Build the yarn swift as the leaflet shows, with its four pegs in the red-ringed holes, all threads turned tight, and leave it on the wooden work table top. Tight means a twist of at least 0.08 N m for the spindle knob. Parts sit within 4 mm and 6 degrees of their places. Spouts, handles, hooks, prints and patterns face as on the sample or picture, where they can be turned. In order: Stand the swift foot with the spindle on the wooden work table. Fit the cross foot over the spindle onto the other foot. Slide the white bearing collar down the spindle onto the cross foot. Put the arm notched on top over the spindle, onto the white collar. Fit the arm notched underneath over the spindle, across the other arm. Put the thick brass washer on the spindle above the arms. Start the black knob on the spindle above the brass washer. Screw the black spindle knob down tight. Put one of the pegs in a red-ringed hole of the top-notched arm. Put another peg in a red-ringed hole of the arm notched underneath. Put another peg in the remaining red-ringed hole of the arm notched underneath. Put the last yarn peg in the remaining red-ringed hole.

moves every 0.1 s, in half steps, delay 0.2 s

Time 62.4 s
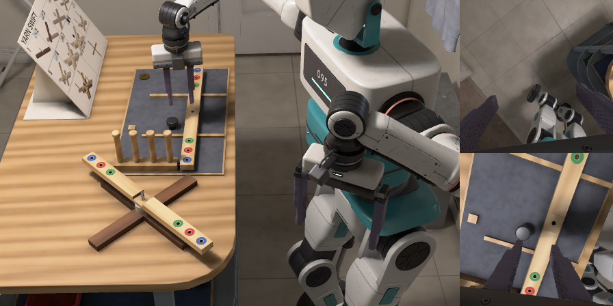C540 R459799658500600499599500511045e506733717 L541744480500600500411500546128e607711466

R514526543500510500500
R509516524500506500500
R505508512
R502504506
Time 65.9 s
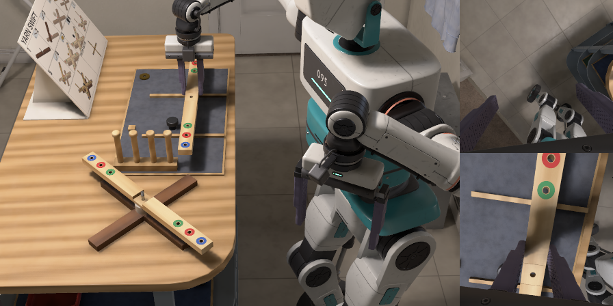C540 R465800674499600500600501496035e521736724 L541744480500600500411500546128e607711466

R520426435500512500500
R525458410500518498500
R526484388500522498500e428468458
R521496375498524500500e417460443
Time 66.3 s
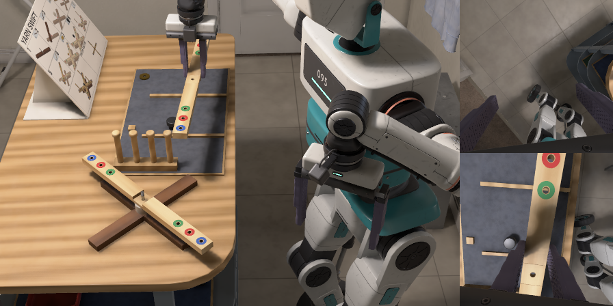C540 R468781662499600500599501488035e514734721 L541744480500600500411500546128e607711466

R513498369498526500500e410460427
R504502368498528498500e409460411
R494502366498528500500
R480504367496528502500
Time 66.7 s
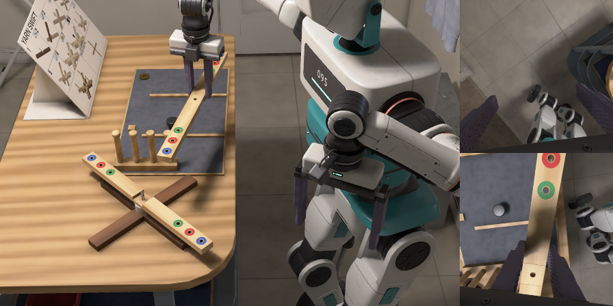C540 R473780635500600501595500469035e495726708 L541744480500600500411500546128e607711466

R471510369496528500500
R461526376496526500500
R453542382498526502500
R446556391498524502500e468512396
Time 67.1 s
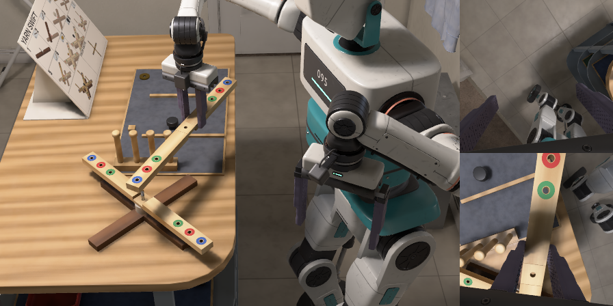C540 R468781607501600501586500449035e478720684 L541744480500600500411500546128e607711466

R442560397496522502500
R443558411496520502500
R448552429498518502500
R459538452498512504500
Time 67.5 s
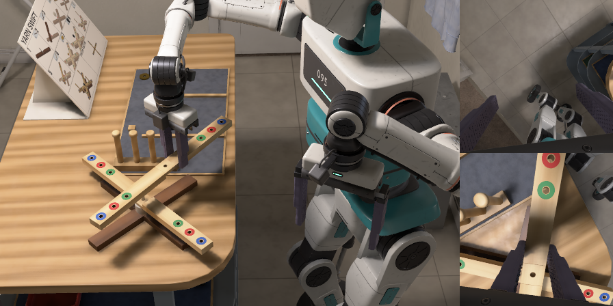C540 R458793584501600501576500435035e470722660 L541744480500600500411500546128e607711466

R472524472498506504500
R483512485498504502500
R492508492
hold
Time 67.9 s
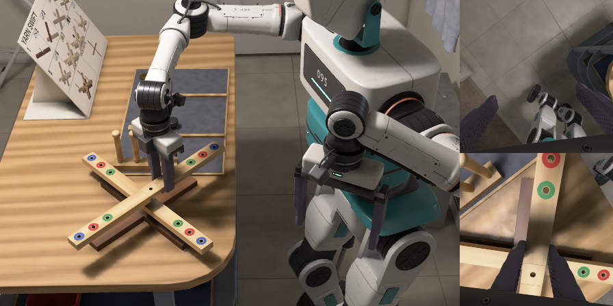C540 R450800574500600501570501429035e469727647 L541744480500600500411500546128e607711466

hold
R498498500
hold
hold
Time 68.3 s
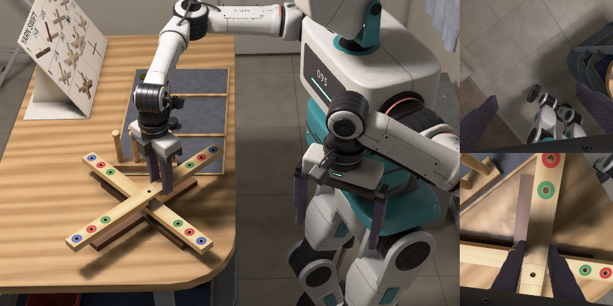C540 R450801574500600500570500428035e469727646 L541744480500600500411500546128e607711466

hold
R498498502
R496498504
R494498506
R492500508
R492500508
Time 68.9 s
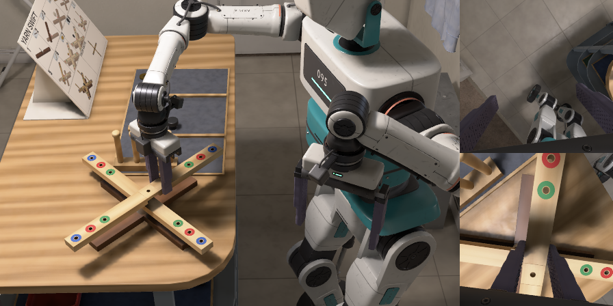C540 R449801574500600500570500429035e469727646 L541744480500600500411500546128e607711466

R492500508
R492498508
R492498508
R492498508
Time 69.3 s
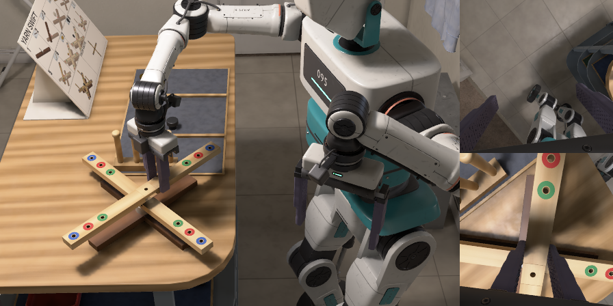C540 R448801576500600500570500428035e469728648 L541744480500600500411500546128e607711466

R492498508
R490500509
R490500509
R494502506
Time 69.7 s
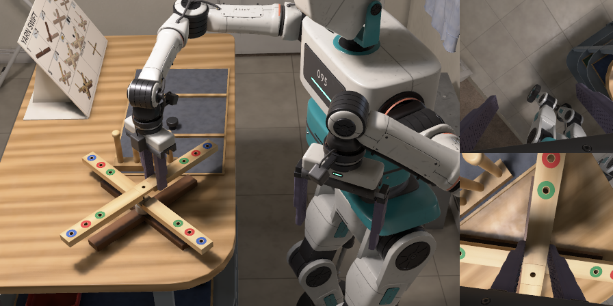C540 R446801578500600500570500429035e469728649 L541744480500600500411500546128e607711466

R498506502
R500510500
R500510500
R500510500
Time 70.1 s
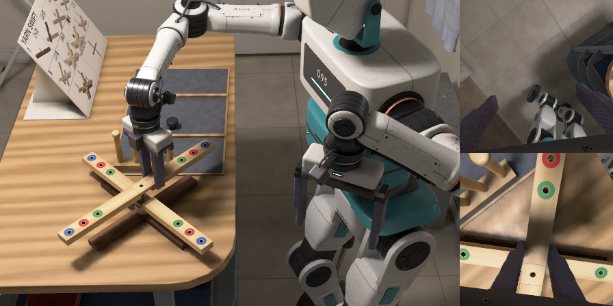C540 R445802579500600500570500428035e469728650 L541744480500600500411500546128e607711466

R500510500
R500510500
R500510500
R500510500
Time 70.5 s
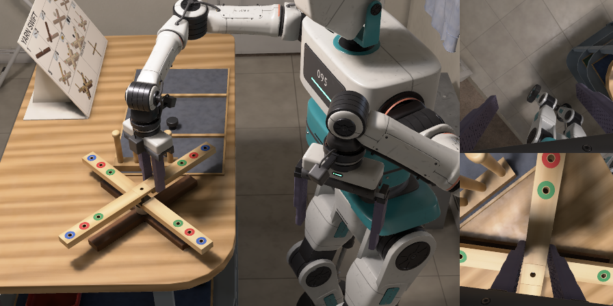C540 R445804579500600500570500428035e469729650 L541744480500600500411500546128e607711466

R500510500
R500510500
R500510500
R500510500
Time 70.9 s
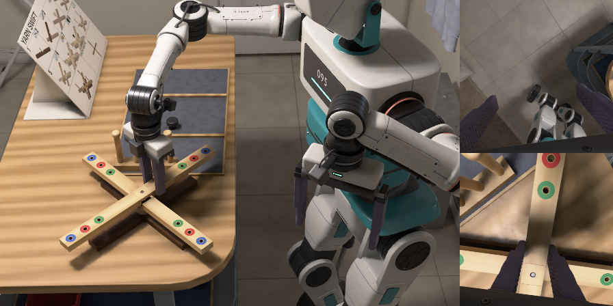C540 R445807579500600501570500428035e469731650 L541744480500600500411500546128e607711466

R500510500
R500510500
R500508500
R500504498
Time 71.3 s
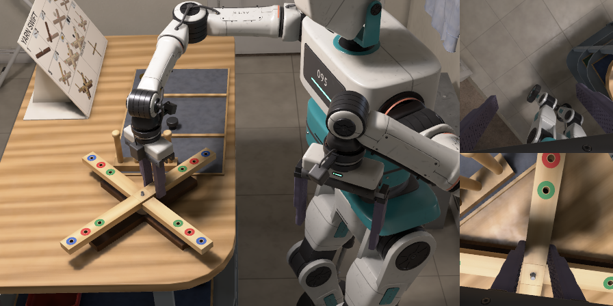C540 R445809579500600500570500428035e468732650 L541744480500600500411500546128e607711466

R500502498
R500500500
hold
hold
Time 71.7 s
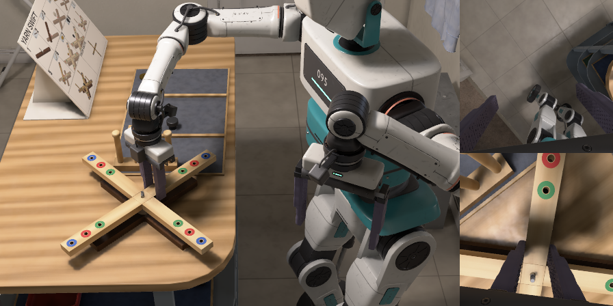C540 R445811579500600500570500428035e468732649 L541744480500600500411500546128e607711466

R500502500500500500510
R500502500500500500509
hold
hold
R500492500
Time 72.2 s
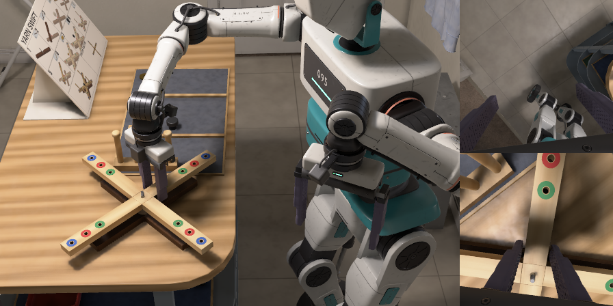C540 R445811579500600500570500429045e468733650 L541744480500600500411500546128e607711466

R500478500
R500456504
R499430512
R496414530500498500500
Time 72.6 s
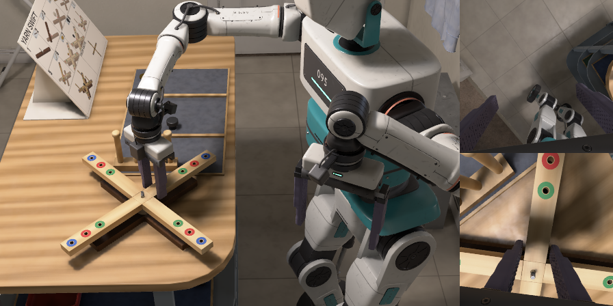C540 R445808579500600500570500429044e468732650 L541744480500600500411500546128e607711466

R491408559500496500500
R489416583500494498500
R486432599500494498500e519468583
R484456611502494500500
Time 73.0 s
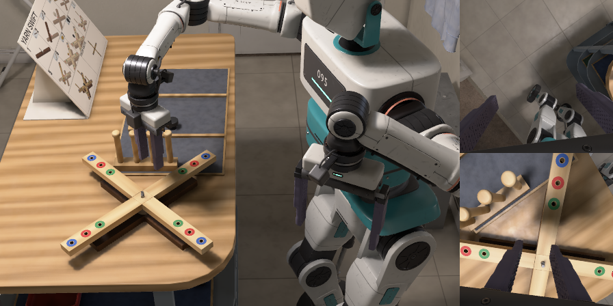C540 R443789589499600500571500430044e470724657 L541744480500600500411500546128e607711466

R485480621502492500500
R483496625500492498500
R481502625500492498500
R481510623502492500500
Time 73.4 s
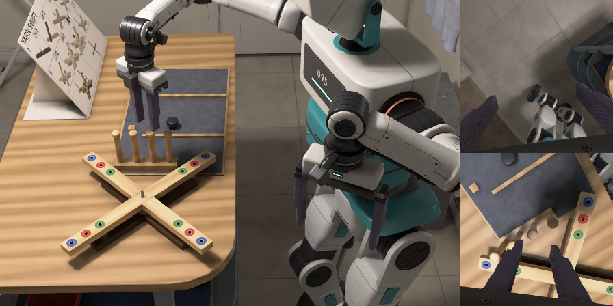C540 R440781614499600500575500434044e475720677 L541744480500600500411500546128e607711466

R483522621502492500500
R483532621502492500500
R483538621502492500500
R483540619502492500500
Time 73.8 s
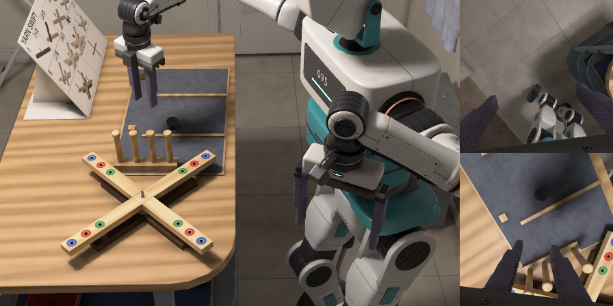C540 R436784641500600499579500439044e484725696 L541744480500600500411500546128e607711466

R483542617502494500500e543514544
R483542617500494500500
R483540617500492500500
R483540619502492500500
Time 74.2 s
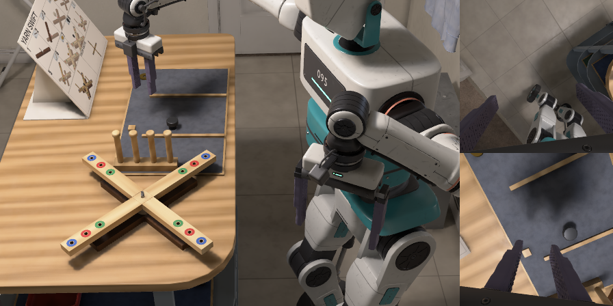C540 R432793667500600500582500443044e493729707 L541744480500600500411500546128e607711466

R483540617502492500500
R483540617500492502500
R483540617500492502500
R484538607502494502500
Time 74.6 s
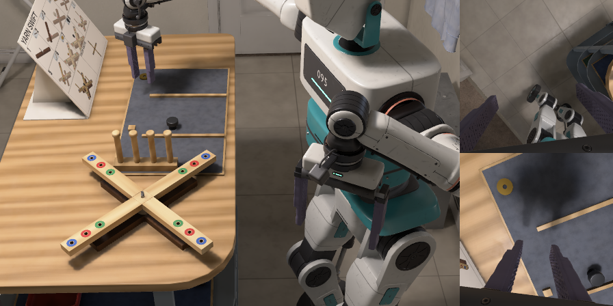C540 R428802693501600499586499448044e500733713 L541744480500600500411500546128e607711466

R487532589502494500500
R490522565502494500500
R492514542
R495508524
